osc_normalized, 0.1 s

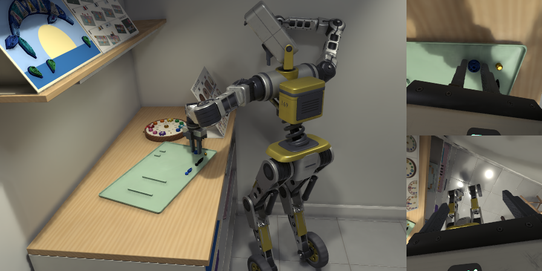R 359 -185 302, 0 0 -100, 0 -100 0, 110. L 160 421 18, 0 0 -100, -90 -43 0, 29. Base. Camera -1227 981 823, 82 -36 -44, -43 -90 -7

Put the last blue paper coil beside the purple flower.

[0.000, 0.000, 0.000, 0.000, 0.000, 0.000, -1.00, -0.001, 0.000, -0.002, 0.000, 0.000, 0.000, 0.62, 0.000, 0.000, 0.000]
